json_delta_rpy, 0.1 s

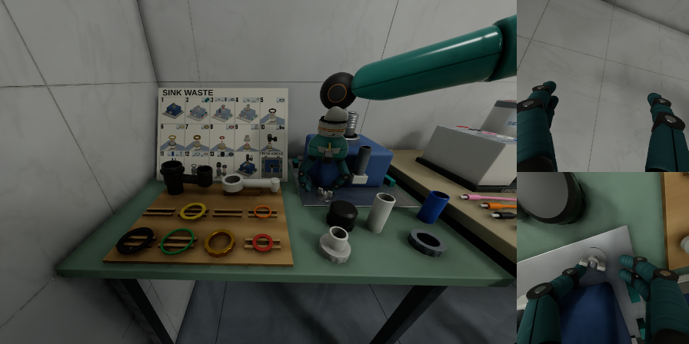R 459 -371 19, 0 -1 -100, 69 72 -1, 46, tips 0 -32 146, 12 31 147, -12 30 147. L 357 34 901, 91 40 -10, 0 -22 -97, 126, tips 0 75 145, 12 -74 147, -12 -74 147. Base. Head -27 29. Camera 186 -42 279, 78 -40 -48, -46 -89 0

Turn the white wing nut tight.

{"right": {"position": {"x": -2.1, "y": 4.1, "z": -0.4}}}
